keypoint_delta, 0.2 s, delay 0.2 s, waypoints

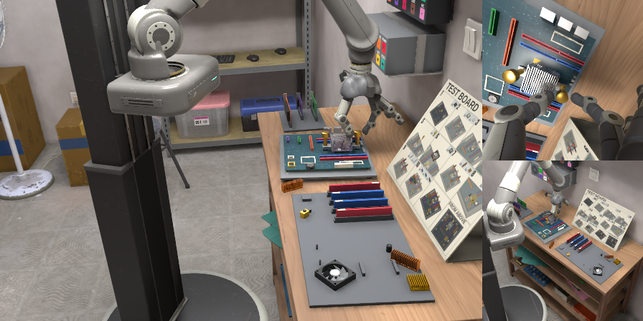R 309 624 1383, 0 100 0, 95 0 31, 29, tips 0 -27 176, 30 124 157, 0 25 178, -30 124 157. Base. Camera 717, -3 46 89, 100 7 0

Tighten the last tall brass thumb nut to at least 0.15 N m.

R499500501505499501496499498t500500500i500500500m500499500r500499501 B500500500
